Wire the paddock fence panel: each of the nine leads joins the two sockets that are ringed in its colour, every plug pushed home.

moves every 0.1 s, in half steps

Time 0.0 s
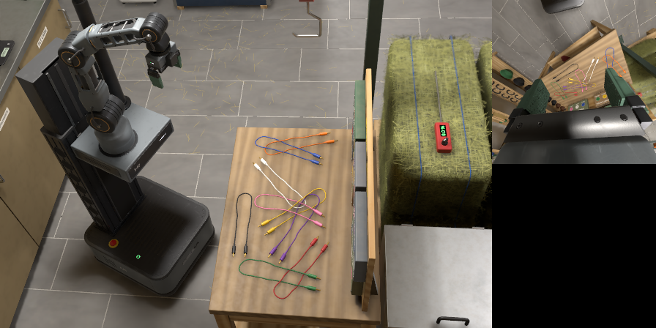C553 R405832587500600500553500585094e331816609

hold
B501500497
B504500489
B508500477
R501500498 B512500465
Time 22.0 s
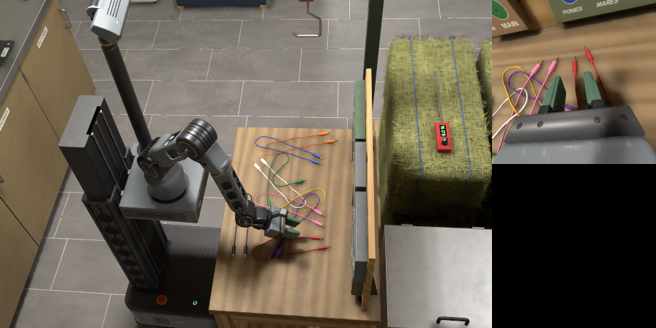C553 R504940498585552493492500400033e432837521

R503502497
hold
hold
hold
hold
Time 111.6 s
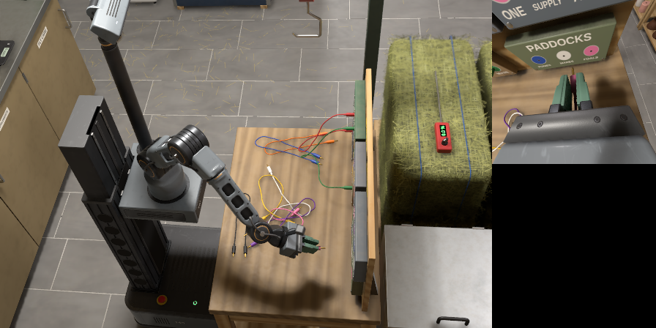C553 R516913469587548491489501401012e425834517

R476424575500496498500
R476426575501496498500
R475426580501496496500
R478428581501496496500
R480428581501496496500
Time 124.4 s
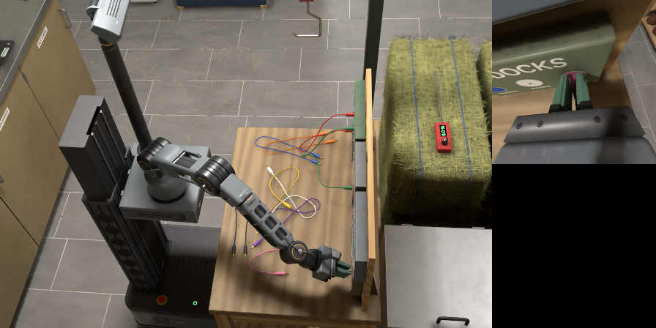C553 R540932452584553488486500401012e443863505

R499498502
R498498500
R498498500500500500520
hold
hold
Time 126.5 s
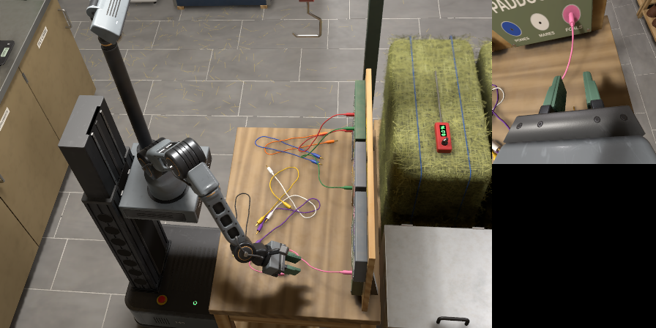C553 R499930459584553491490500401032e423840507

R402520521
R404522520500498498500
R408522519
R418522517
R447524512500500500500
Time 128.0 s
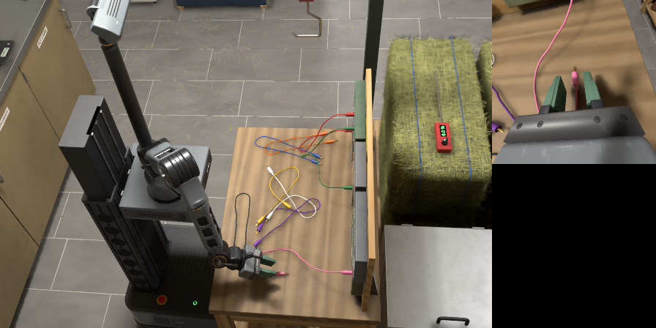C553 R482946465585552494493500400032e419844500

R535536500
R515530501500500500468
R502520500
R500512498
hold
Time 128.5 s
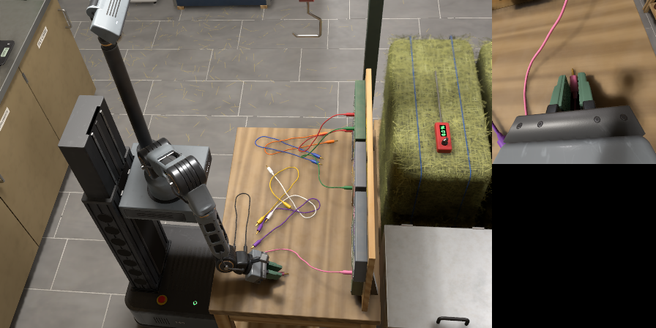C553 R486952464586551494493500400013e424850497

R500502502
hold
hold
hold
R507474504
R516444509
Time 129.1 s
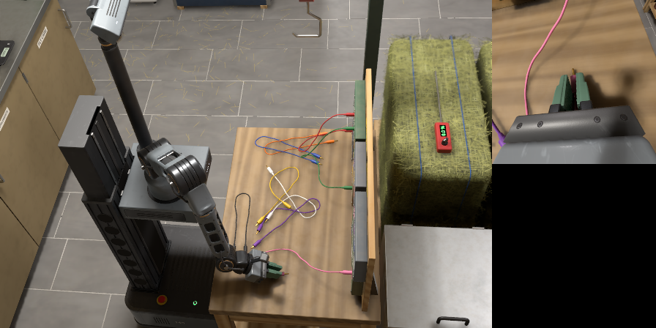C553 R486950465586551494493500400012e423848498

R532424515
R548418522502500501500
R559414525
R562414529
R562416529500502500500
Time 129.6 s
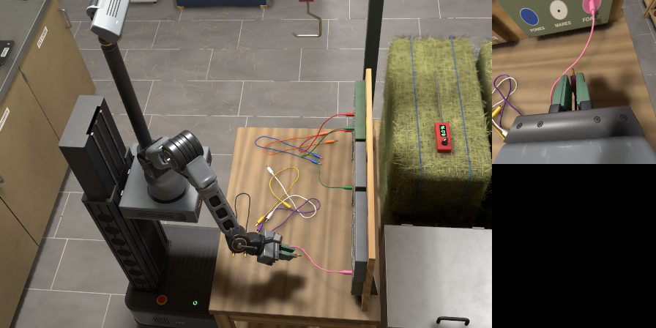C553 R499928471585552494493501400012e422836512

R564416528
R564418530500502500500
R564420530502502500500
R565418534500502500500
R566418536500504498500
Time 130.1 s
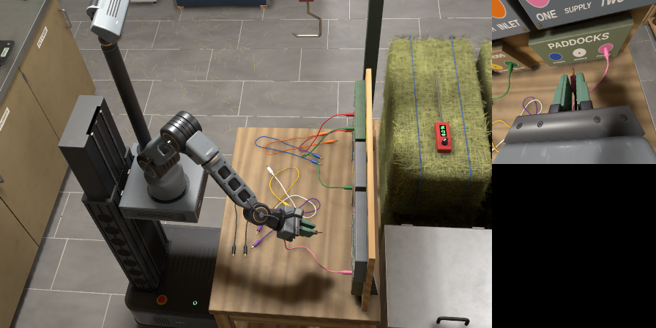C553 R517906479585553493491501400012e422829524

R565426532499504496500
R564436528497504497500
R559456517
R551476507500502498500
R533492501
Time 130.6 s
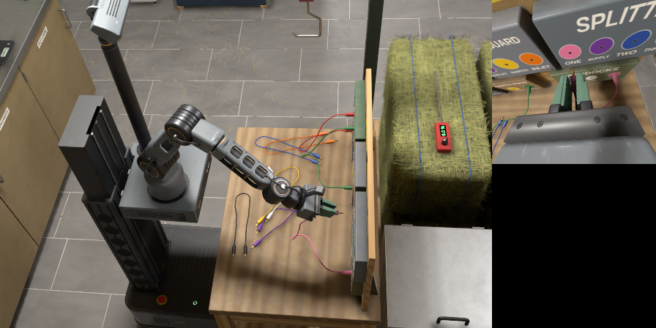C553 R533891485585551489488500401012e425829529

R516496500
hold
hold
R500500498
hold
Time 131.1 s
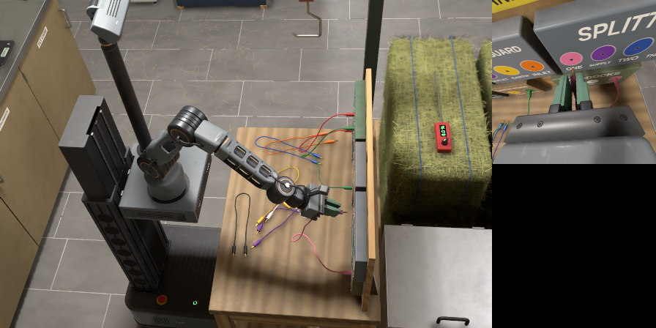C553 R535891484586550489487500401012e427830529

hold
hold
hold
R511500502500502502500
R521498501500504502500
R521500501
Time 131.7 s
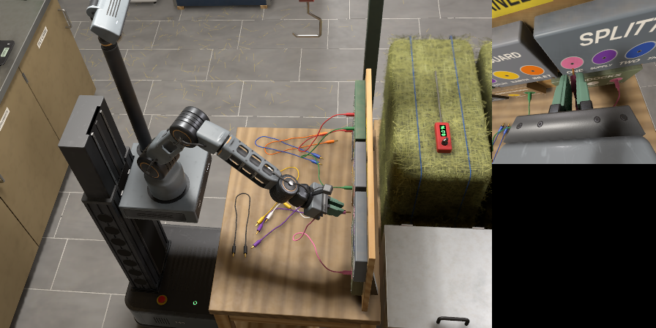C553 R538891485585551488486500401012e428831529

R516500498
R516500496
R518500498
R522500499
R526500498
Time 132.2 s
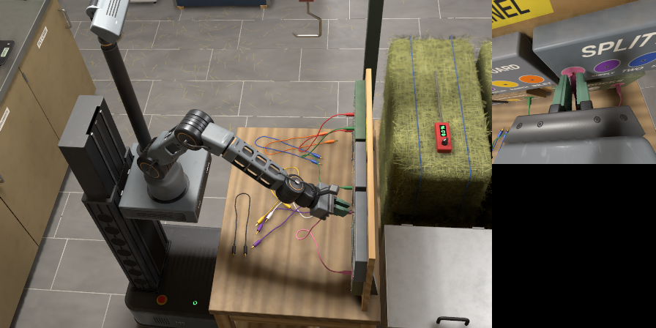C553 R542891484585551488486500401012e431833528

R530500497500500498500
R532500497
R526500496
R524502497499500496500
R510502498
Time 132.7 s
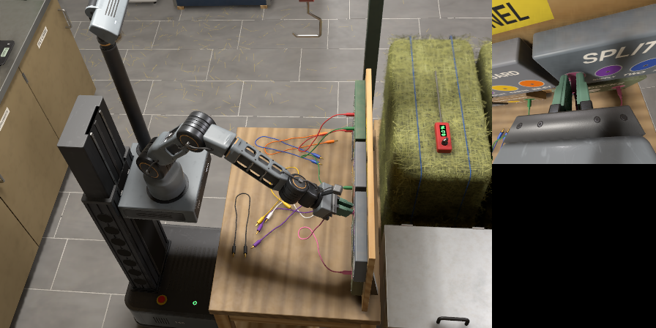C553 R544891484585552488486500401012e433835527

R500502500500500498500
R498502500
R498502500
hold
hold
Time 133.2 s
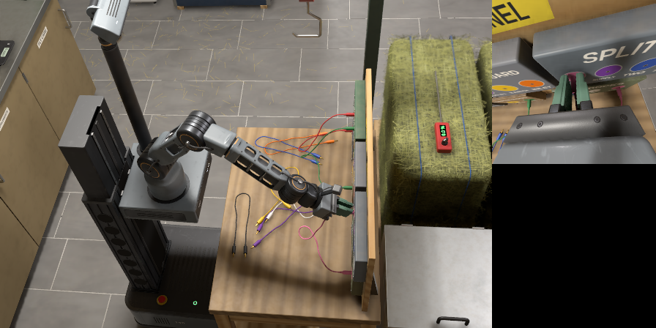C553 R544891484585551488486500401012e433834527

R498500499
hold
hold
hold
R498500500500500502534
hold
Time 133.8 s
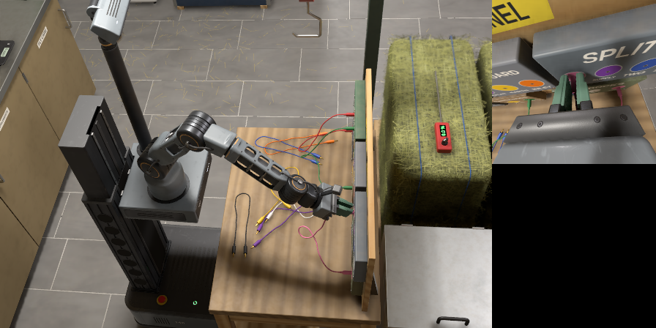C553 R544891484585551488486500401012e432834527

hold
hold
hold
R500500500
hold
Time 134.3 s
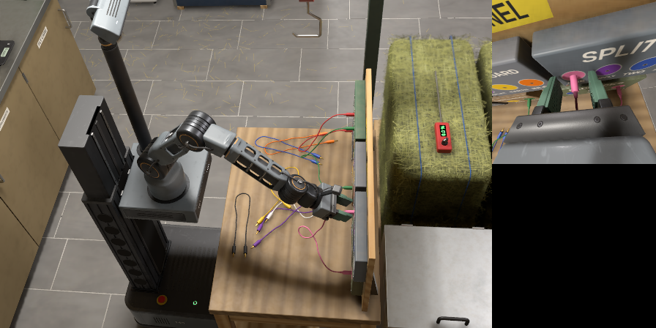C553 R544891484585552488486500401046e432834527

hold
R494496501
R477484507500502500500
R458474514498506500500
R443470528499512502500
R436478542501518504500
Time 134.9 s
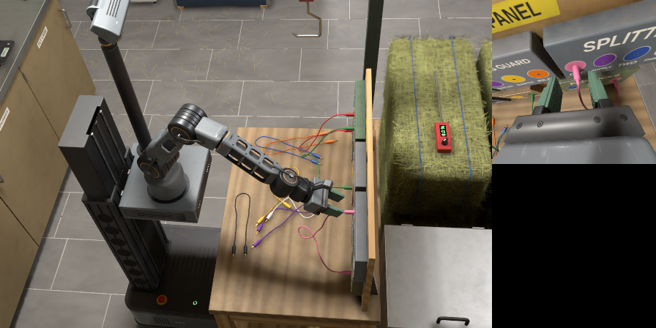C553 R536886487584552484482499402046e425828532

R432492553501522506500
R433508558499524506500
R432522561499522506500
R430536561500522508500
R432548561500522508500
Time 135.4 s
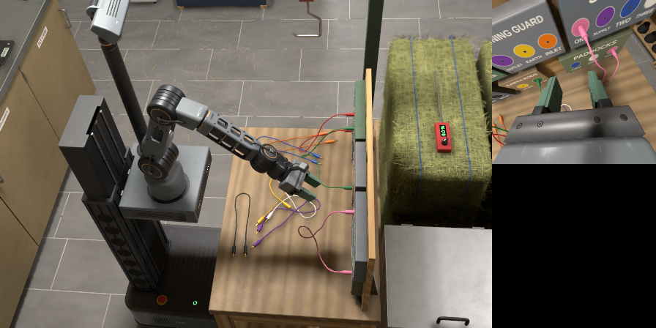C553 R518888502576556467462498408046e410820543

R432560563499522506500
R432564563499520506500
R434566560499520504500
R440568559499518502500
R443570563498514500500
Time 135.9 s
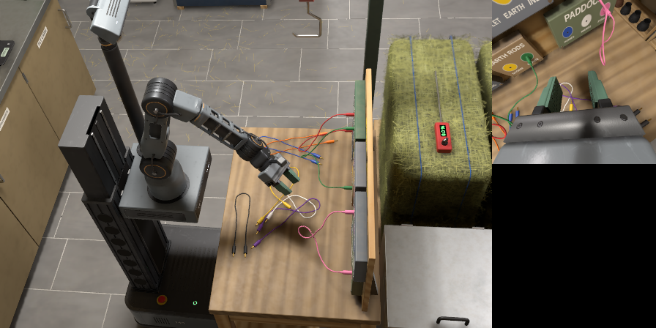C553 R500905519567559454445496416046e406818549

R447570564499512496500
R449572563499512496500
R455572562499512496500
R458576559499512494500
R463578554498512492500
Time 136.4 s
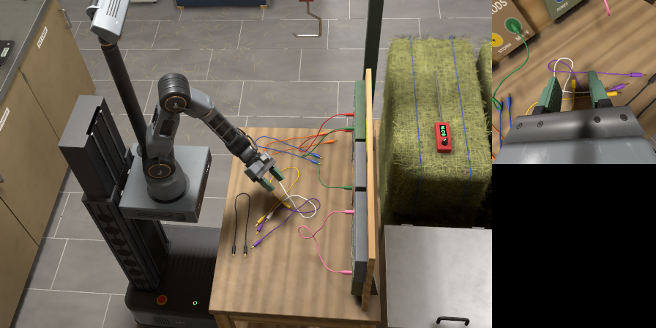C553 R487925536563555446436498423046e418822557

R473574543498512492500
R490560521499508496500
R505548503500504498500
R509530494500504498500
R505514495
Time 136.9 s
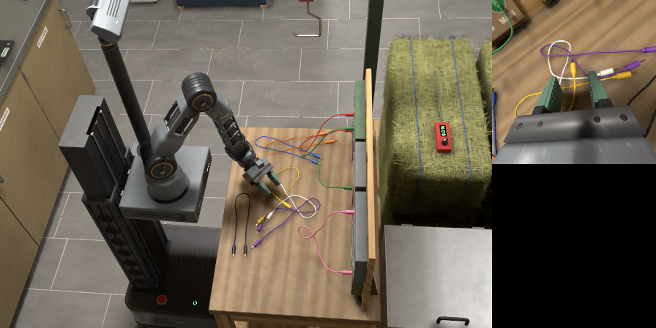C553 R485939542562551440431500428046e434832565

hold
R500500500
hold
hold
R523512482500500500475
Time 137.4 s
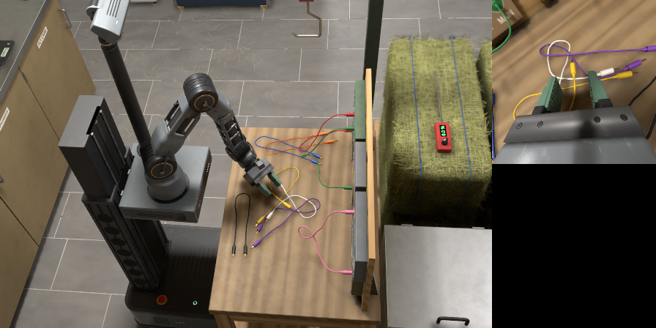C553 R485940541562551440430500428046e434833565

R544526467
R551538462
R543540465
R528536477
R510528491
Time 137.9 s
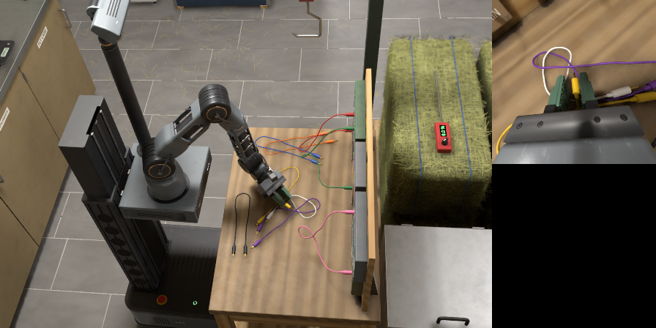C553 R496949533561551440430499428021e445841560

R502518500
R500512500
hold
R500504500
R500504500502500501479
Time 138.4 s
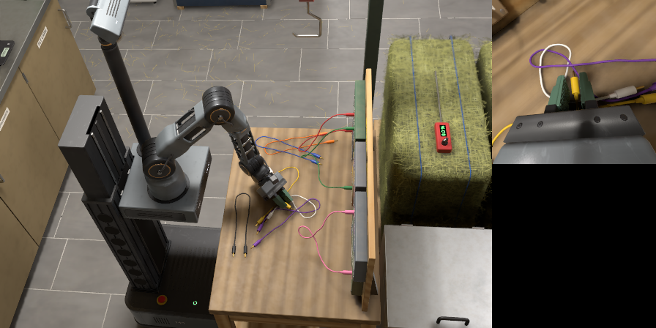C553 R497951533562551440430499428021e447844560

hold
hold
hold
hold
hold
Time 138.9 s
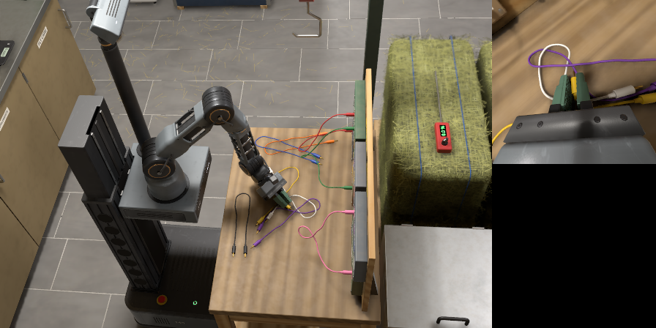C553 R496951532561551440430499428012e447844560

hold
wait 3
R509478514500494500500
R519454528498488499500
R535448553496476499500
R552458572494464501500
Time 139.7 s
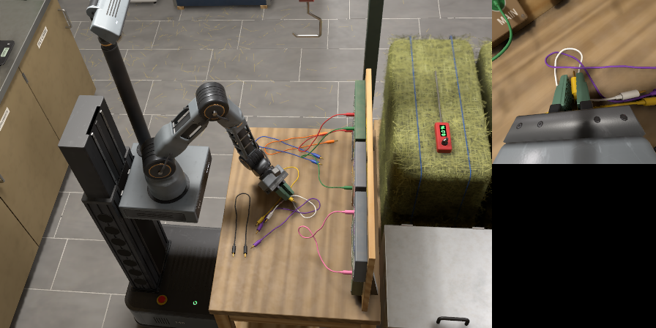C553 R500944539567550445437498422012e442839562

R572462574492458502500
R587460558492460502500
R599460537493460504500
R606464523493460504500
R604470513493464504500
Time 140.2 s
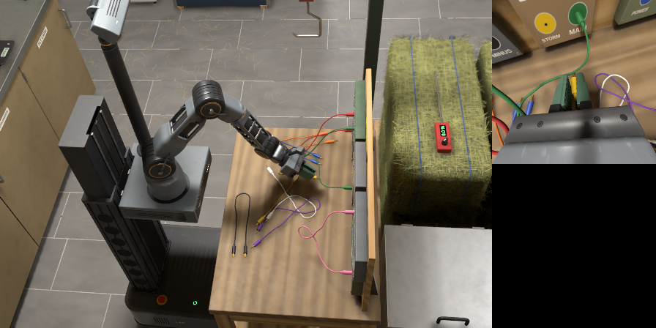C553 R524934552581549469470490405012e440837561

R598478508495468503500
R579488502497478503500
R561494496499488502500
R536498498498494500500
R518498498
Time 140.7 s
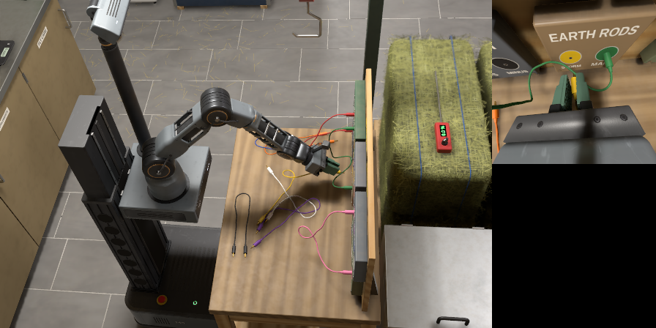C553 R543930553584550482487486402012e446842557

hold
hold
hold
R476506503
R450512505
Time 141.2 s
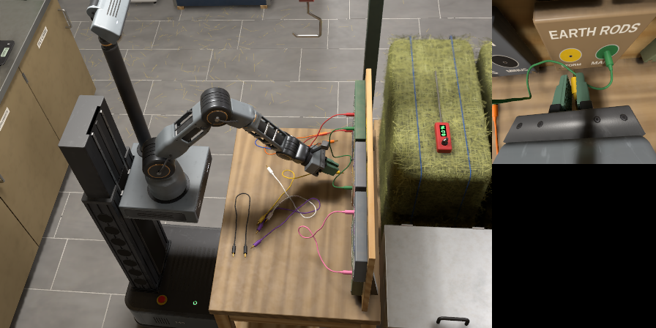C553 R540931553585550482487486402012e445841557

R428512508
R414512510
R410506509
R412498510
R428484508
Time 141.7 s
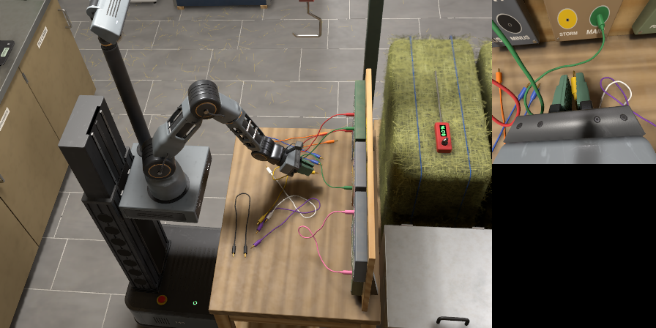C553 R518932556585550482488486402012e437834559

R448470506
R476452502
R506438499
R542440494
R570454492
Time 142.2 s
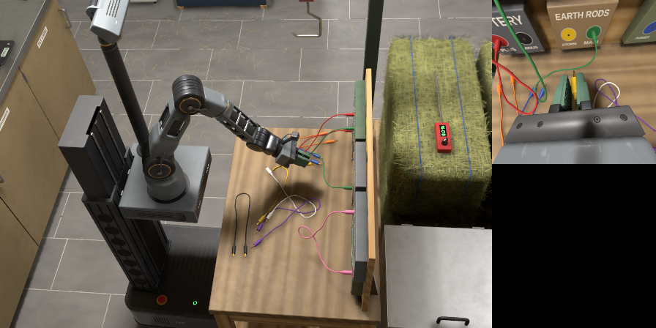C553 R519918556585550482487486402012e426826558

R586478490
R588504490
R580530490
R564548493
R550552495
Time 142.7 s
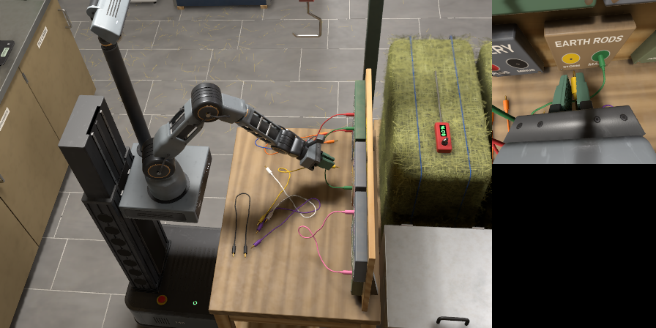C553 R539924553584550482487486402012e439835557

R536548496
R522534497
R510518498
R504508499
hold
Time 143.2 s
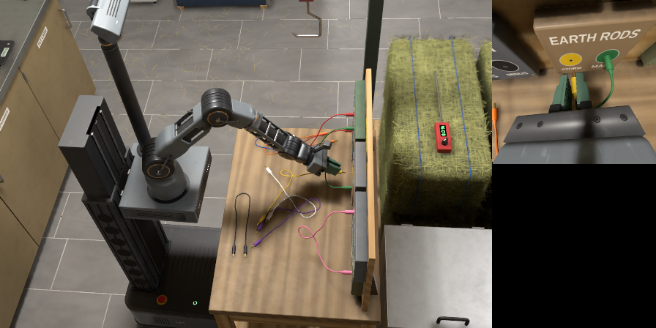C553 R544930552585550482487486402012e446842557

hold
hold
hold
hold
hold
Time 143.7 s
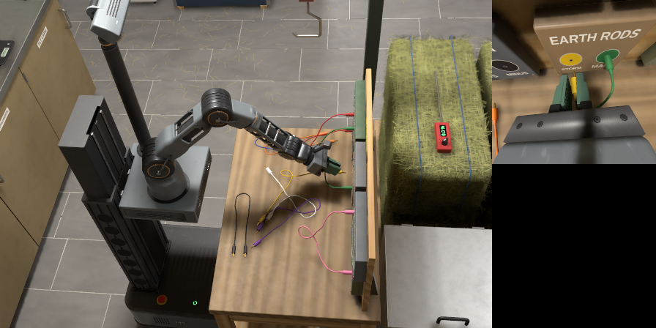C553 R544930553585550482487486402012e446842557

hold
R511498502499498496500
R521496503501496494500
R523498503
R518500500500500498500
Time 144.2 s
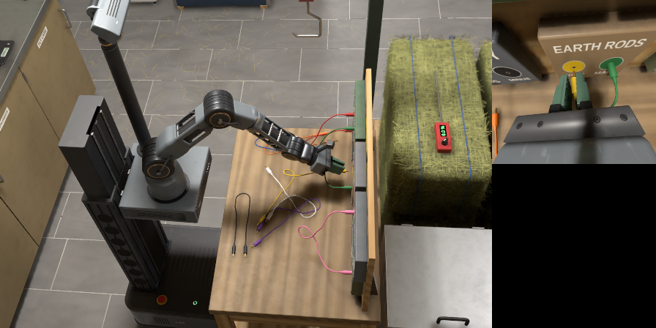C553 R548930553586548483489486402012e447844557

R516500498500500498500
R516500498
R514500497
R510498498
hold
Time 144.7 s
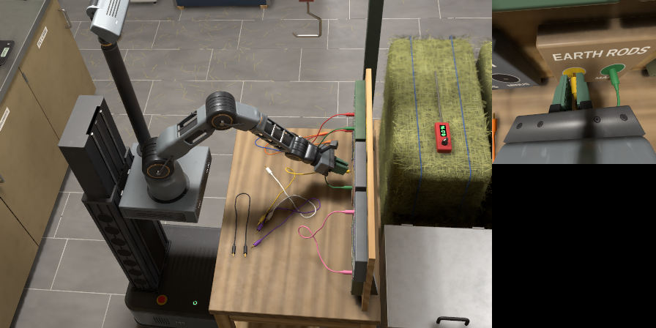C553 R551930552586548483489486402012e449846556

hold
R514498499
R522498499
R530498497499500496500
R536496496
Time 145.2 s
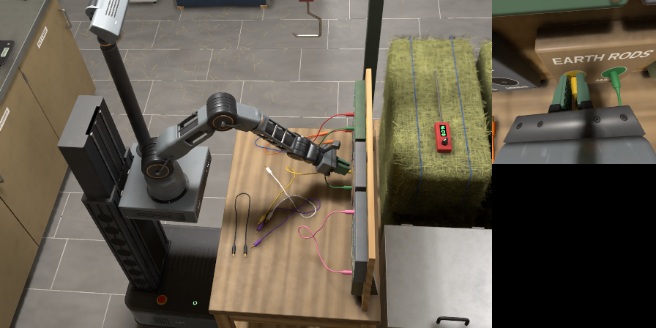C553 R553930552586548483488486402012e450847556

hold
hold
R506492501
R495492503499498496500
R492492502
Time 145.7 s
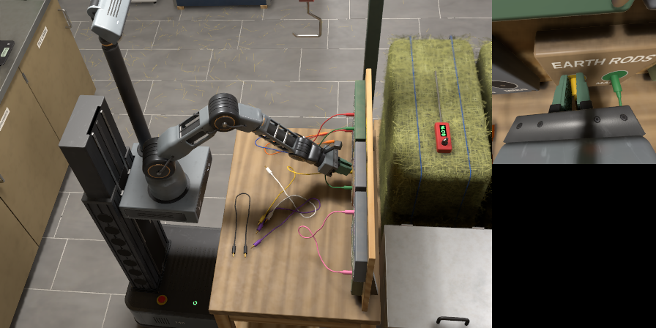C553 R554930552586548483489486402012e450847556

hold
R494494501
hold
R495494503500500500520
hold
hold
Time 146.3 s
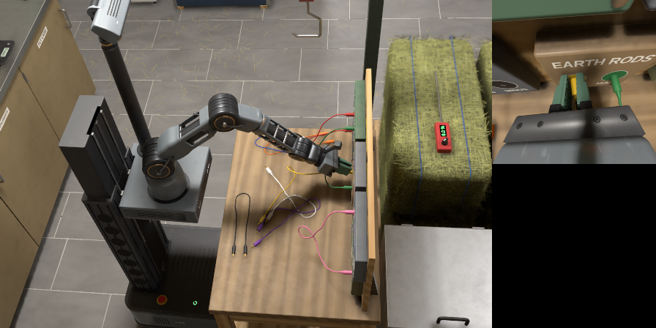C553 R554930552586548483489486402012e450847556

hold
hold
hold
hold
R499500496
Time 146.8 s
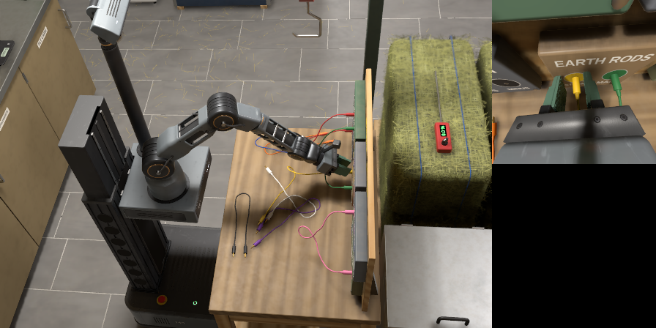C553 R553929553587547484489486402032e450847556

R495498497500502500500
R474488502504508499500
R448476506505516497500
R430476500509532494500
R422488489511548493500
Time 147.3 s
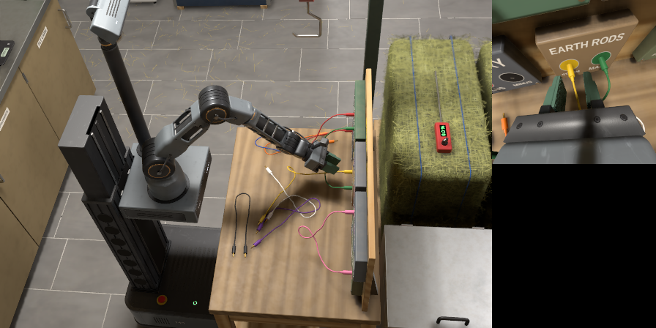C553 R541925552584546471472492404032e444841559

R416500484509556496500
R414504483507560496500
R414506483505560497500
R412504485503560497500
R412502483503560495500
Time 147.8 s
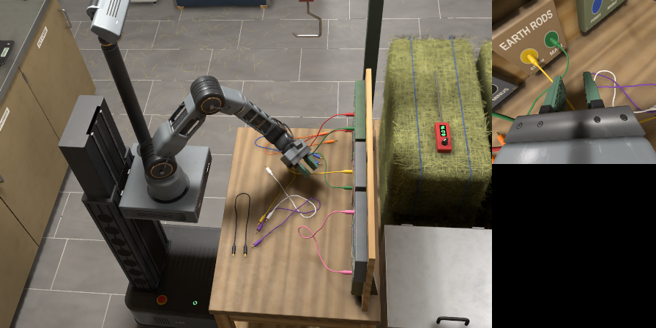C553 R518926548560545434426499432032e439837566

R411502480503562495500
R415504468503562497500
R414508456503562497500
R421512440502560500500
R426514429502560501500
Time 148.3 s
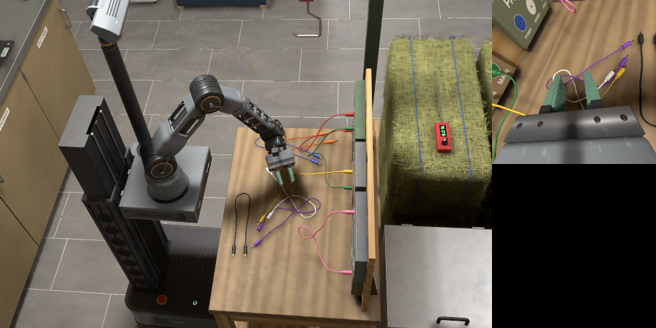C553 R495928537518547413402503481032e438837567

R437516424504560499500
R447518424504560499500
R458518426504562499500
R468514433502560500500
R476514442502560501500
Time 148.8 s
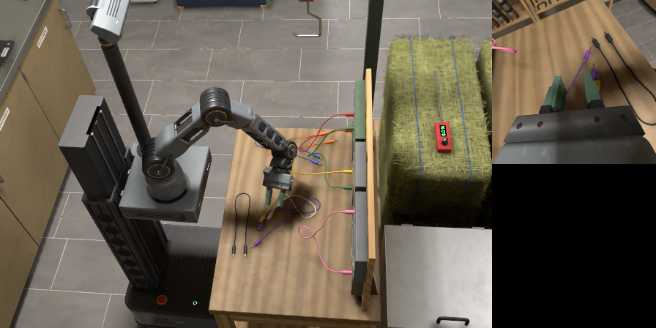C553 R483932518470550419407504537032e445841557

R482516447502558501500
R482518451502556501500
R481522455504552501500
R481524461504540501500
R480524468502526501500
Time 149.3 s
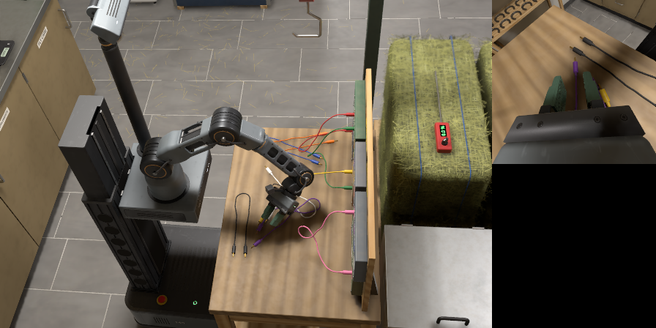C553 R478938506437551442433501574032e452850544

R485516479502514501500
R491508490
R498502499500502500500
hold
R502500500
